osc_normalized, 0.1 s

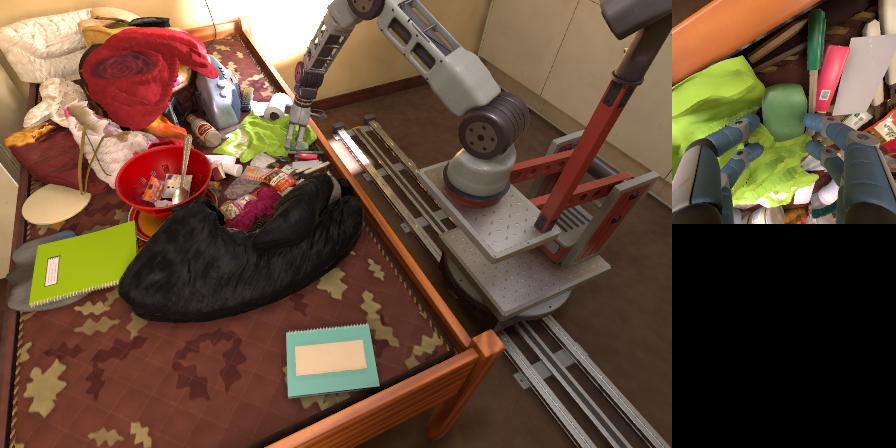R 652 -549 630, 31 1 -95, 39 91 14, 48, tips 18 -34 147, 18 30 145, -18 34 147, -18 -33 147. Base. Camera 981 592 1504, -26 -61 -74, -91 40 -1

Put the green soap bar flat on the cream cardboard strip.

[0.001, -0.001, 0.021, 0.000, 0.000, 0.000, 0.14, 0.000, 0.000, 0.000, 0.000, 0.000, 0.000, 0.000, 0.000, 0.000, 0.000, 0.000, 0.000, 0.000, 0.000, 0.000]
